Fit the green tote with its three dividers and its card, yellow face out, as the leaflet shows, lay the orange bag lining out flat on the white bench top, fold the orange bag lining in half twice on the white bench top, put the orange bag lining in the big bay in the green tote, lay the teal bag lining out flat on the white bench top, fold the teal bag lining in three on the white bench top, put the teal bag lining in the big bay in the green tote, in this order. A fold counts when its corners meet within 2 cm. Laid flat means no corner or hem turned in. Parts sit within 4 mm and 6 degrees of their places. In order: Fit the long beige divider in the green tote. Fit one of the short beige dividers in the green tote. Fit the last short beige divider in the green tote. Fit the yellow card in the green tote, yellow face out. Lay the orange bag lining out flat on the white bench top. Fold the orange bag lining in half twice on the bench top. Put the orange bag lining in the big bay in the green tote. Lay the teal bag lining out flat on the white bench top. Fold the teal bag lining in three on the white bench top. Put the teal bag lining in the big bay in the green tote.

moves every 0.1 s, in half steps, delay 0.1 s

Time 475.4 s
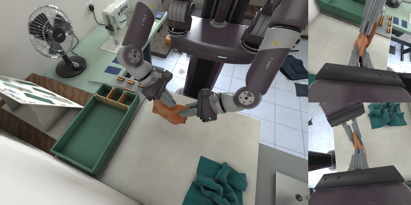C557 R511621326557579475460500408003e505547396 L520629323425563518524500597011e588546357

L508484494499516496500
L506484495499512496500
L509482495499512496503
L510484497500512497500
L506488498
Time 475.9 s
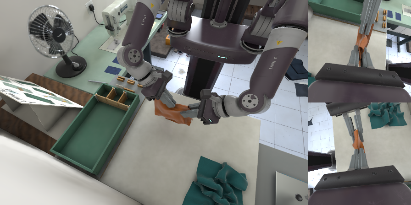C557 R511621326557579475460500408003e505547396 L522625321430566527536500593014e588546355

L503496500499502498497
hold
L500498503
hold
hold
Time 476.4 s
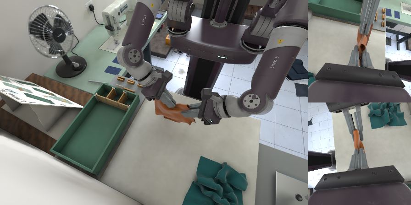C557 R511621326557579475460500408003e505547396 L522625321431567527537500593011e588546355

hold
hold
hold
hold
hold
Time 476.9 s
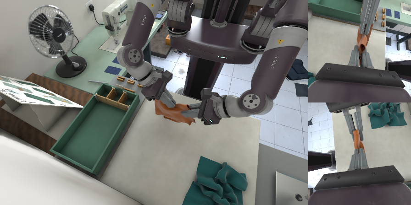C557 R511621326557579475460500408003e505547396 L522625321431567527537500593011e588546355

hold
hold
L501498502501500502496
hold
L501498502500500500500
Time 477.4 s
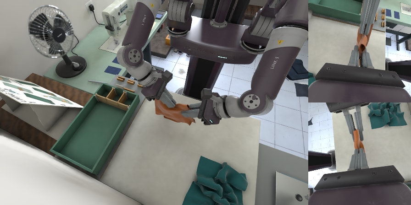C557 R511621326557579475460500408003e505547396 L522625321431567528537500593008e588546355

hold
hold
hold
hold
hold
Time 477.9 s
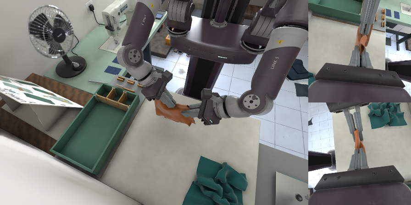C557 R511621326557579475460500408003e505547396 L522625321431567528537500593008e588546355

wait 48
L500500503
hold
hold
hold
hold
hold
L501498502
R504498507500498500500 L504498507500498503500
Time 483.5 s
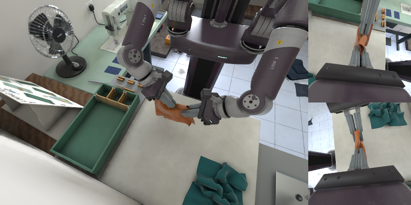C557 R511621326557579475460500408003e505547396 L522625321431567528537500593008e588547355

R509500516501492502500 L507502520501490507500
R512500527503486503500 L513504534505484512500
R514500532501482504500 L515504540506482513500
R514500532501482504500 L514506538503484513500
R513502531503482503500 L514506538502484512500
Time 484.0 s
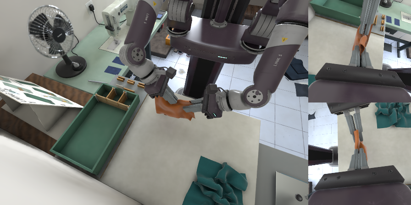C557 R514622332557580483471500404003e507545398 L525627328422559520525501597008e592543360

R513504528501482502500 L512506537502482509500
R513504528500482503500 L512508537504482507500
R513502531500482503500 L514508538502484506500
R513502531501482502500 L514508538501484507500
R513502531501482502500 L512508539501484507500
